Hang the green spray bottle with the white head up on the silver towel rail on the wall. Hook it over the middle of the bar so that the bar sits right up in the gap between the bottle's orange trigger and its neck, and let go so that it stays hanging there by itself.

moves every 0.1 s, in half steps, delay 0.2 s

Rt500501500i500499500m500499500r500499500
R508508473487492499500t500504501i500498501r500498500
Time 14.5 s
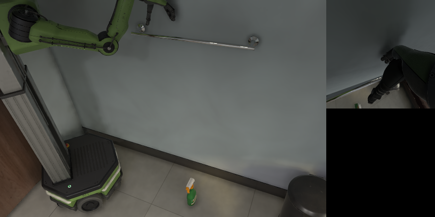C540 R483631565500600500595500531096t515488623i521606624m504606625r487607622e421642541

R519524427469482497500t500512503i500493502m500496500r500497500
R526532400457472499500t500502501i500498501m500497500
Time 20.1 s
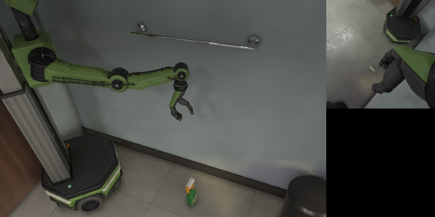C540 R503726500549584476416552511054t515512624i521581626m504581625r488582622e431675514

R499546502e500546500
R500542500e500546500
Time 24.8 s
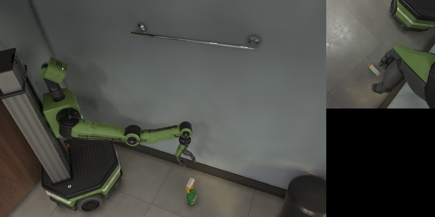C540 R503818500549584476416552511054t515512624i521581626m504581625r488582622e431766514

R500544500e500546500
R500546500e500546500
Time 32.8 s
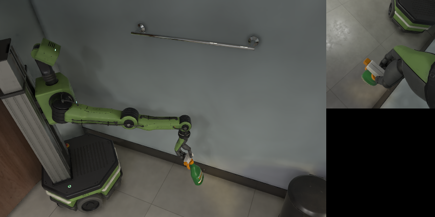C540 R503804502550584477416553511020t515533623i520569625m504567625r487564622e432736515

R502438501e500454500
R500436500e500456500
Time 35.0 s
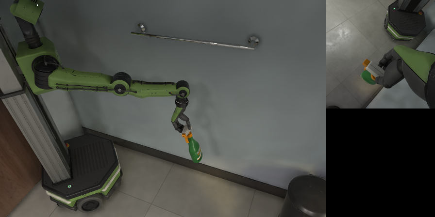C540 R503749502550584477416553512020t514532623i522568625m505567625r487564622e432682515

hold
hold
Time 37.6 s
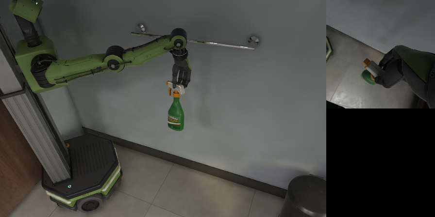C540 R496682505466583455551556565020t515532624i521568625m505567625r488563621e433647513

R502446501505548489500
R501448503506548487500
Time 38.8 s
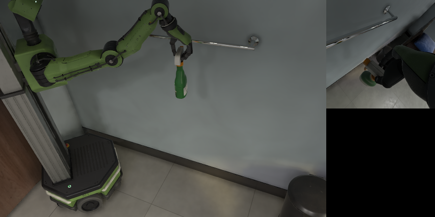C540 R501647514478597512597523488020t516533623i521569625m505566625r488563621e432641512

R502464540512518481500
R499474528509512489500
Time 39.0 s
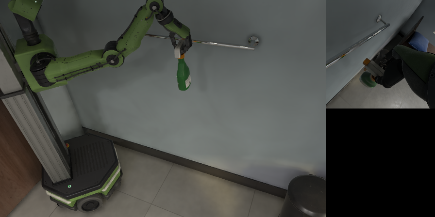C540 R502642520489597519596515478019t516533623i522568625m505566625r488563621e433642515

R499486513505506493500
hold
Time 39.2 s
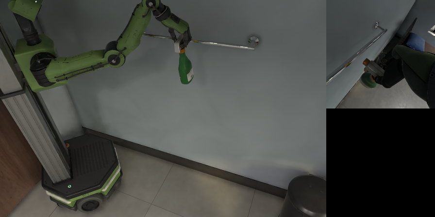C540 R503639524496597524596511472019t516533623i522568625m505566625r488563621e433644517

hold
R497494501
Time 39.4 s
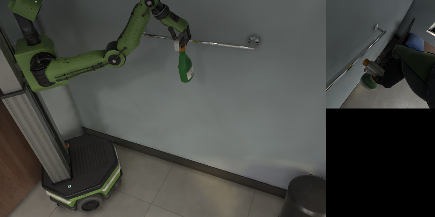C540 R503638525498597525595510471019t516533623i522568625m505566625r488563621e433644518

hold
hold
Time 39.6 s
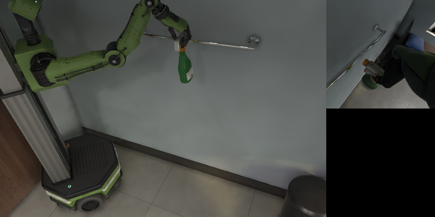C540 R503638525498597525595510471019t516533623i522568625m505566625r488563621e433645518

R497494501
R496492500
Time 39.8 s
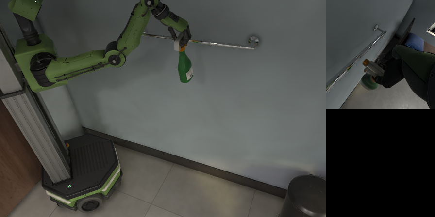C540 R503638525498597525595510471019t516533623i522568625m505566625r488563621e433645518

R496492500503500499500
R497494501
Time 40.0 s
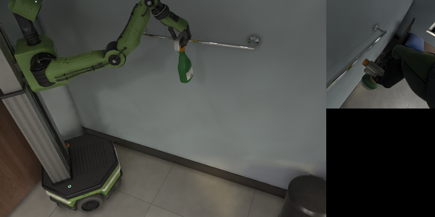C540 R503638525498597525595510471019t516533623i522568625m505566624r488563621e433645518

hold
hold
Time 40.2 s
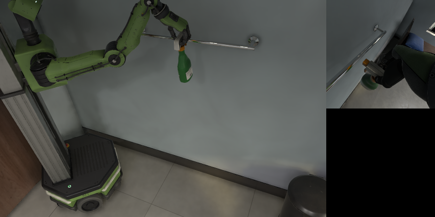C540 R503637525498597525595510471019t516533623i522568625m505566624r488563621e433644518

R504486515504496500500
R511476529506496501500
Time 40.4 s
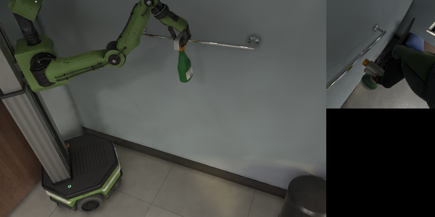C540 R503637525498597526595510471019t516533623i522568625m505566624r488563621e433644518

R508472536508496501500
R508474536506496501500
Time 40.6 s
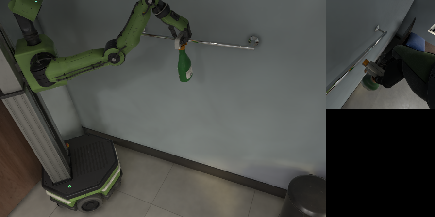C540 R504636528497596527595511472019t516533623i522568625m505565624r488563621e433643519

R512482533507496499500e482456512
R513494530
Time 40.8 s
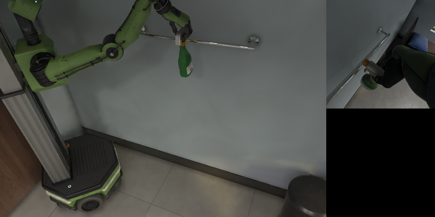C540 R505634532495596529596513474019t516533623i522568625m505565624r488563621e432637521

R513502525504500500500
R514504523
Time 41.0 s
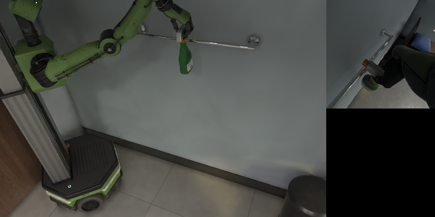C540 R506633535495595531596513475019t516533623i522568625m505565624r488563621e430632522

R510510517
R507512514t502534484r501495498
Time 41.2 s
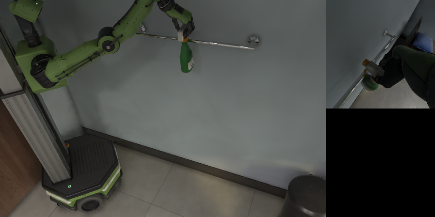C540 R508634538495594532596514475019t516533623i522568625m505565624r488563621e428630523

R505514509500500500500
R503516508
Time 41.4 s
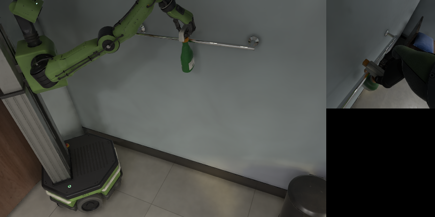C540 R509635540495595532596514475019t516533623i522568625m505565624r488563621e428630524

R501516507498500499500r500494498
R499516506498500499500
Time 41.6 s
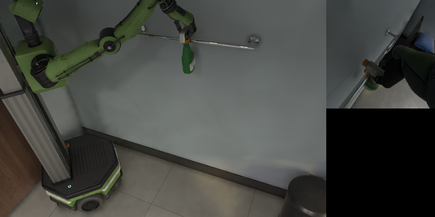C540 R510638541494595532596514475019t516533623i522568625m505565624r488562621e429631525

R500516504
R500514504
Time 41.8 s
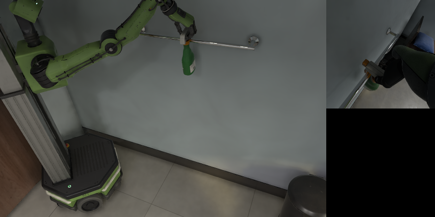C540 R510640541495595531596514475019t516533624i522567625m505565624r488562621e430634525

R498508504500500500500
R497506503
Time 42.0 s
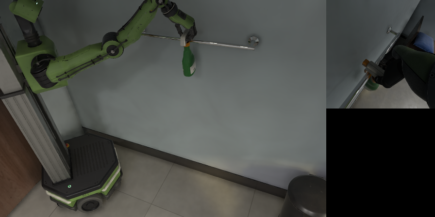C540 R510642542495595531596514475019t516533624i522567625m505565624r488562621e431637526

hold
R499502502
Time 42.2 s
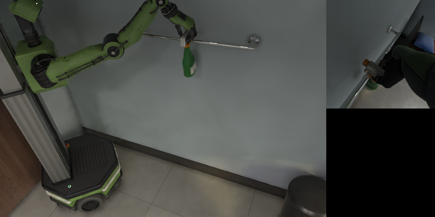C540 R510643542495595530596513475019t516533624i522567625m505565624r488562621e431639526

hold
hold
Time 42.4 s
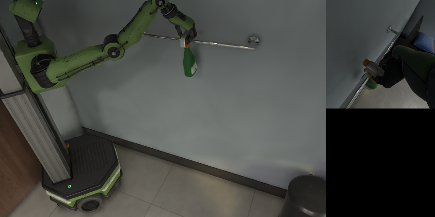C540 R510643542495595530596513474019t516532624i522567625m505565624r488562621e431640526

R499502502499498502500t501519494i499489497m500492497r500498499
Rt500501500i500499500m500499500r500499500
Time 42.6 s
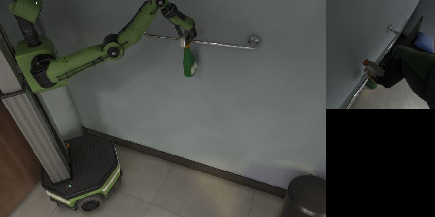C540 R510643542495595530596513474019t516532624i522567625m505565624r488562621e431640526

R499502502500500500500t500499500i500501500m500502500r500502500
Rt500498500i500503500m500503500r500503500
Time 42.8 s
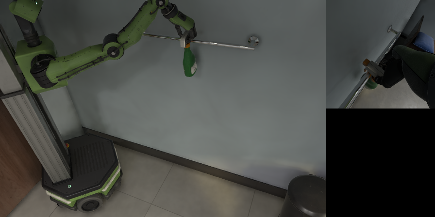C540 R510644542494595530596514475020t515532624i521568625m505565624r488562621e431639526

Rt500497500i500504500m500504500r500504500
Rt500489499i500509500m500508500r500510500
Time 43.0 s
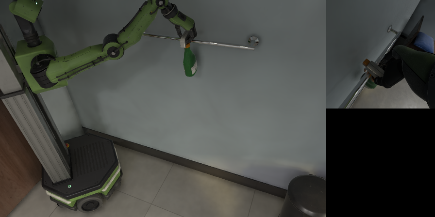C540 R510644542494595530596514475023t516530624i521569625m505567625r488563621e431639526

Rt500486500i500512501m500510501r500513501
R500500500t500489500i500507500m500507500
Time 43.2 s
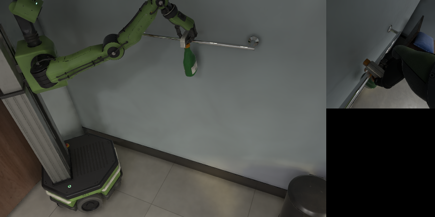C540 R510644542494595530596514475027t515528624i521571625m505569625r488566621e431640526

Ri500501500
Ri500497500r500502500
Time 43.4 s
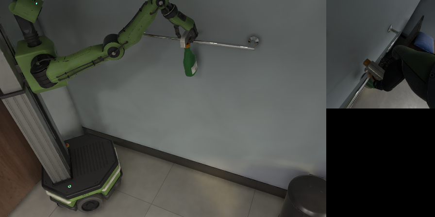C540 R510644542494595530596514475044t515519624i521580625m505576625r488575621e431640526

R498494499m499501500
R498482495
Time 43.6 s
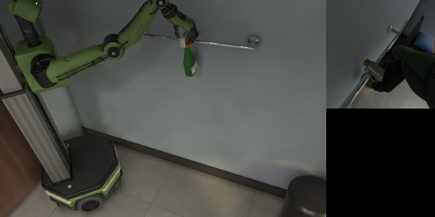C540 R510644542494595530596514475047t515516624i521579625m505577625r488577622e431640526

R492466483
R484450471501500498500
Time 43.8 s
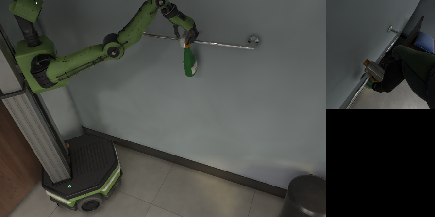C540 R510643542494595530596514475047t515516624i521578625m504578625r488578622e431639526

R479446458
R475452448500500500500
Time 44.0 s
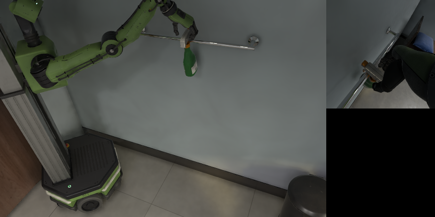C540 R509639540494595531596514475047t515516624i521578625m504578625r488578622e431636525

R469466441498500504500
R470478434497498507500
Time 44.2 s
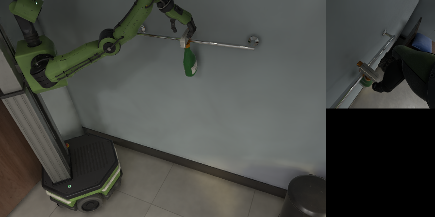C540 R506633535495595531596513475047t515516624i521578625m504578625r488578622e429632523

R469486432498498510500
R466488433500498511500
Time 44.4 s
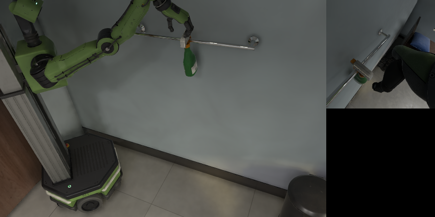C540 R503629528494595530596514475047t515516624i521578625m504578625r488578622e429630519

R472492449499498508500
R486498477
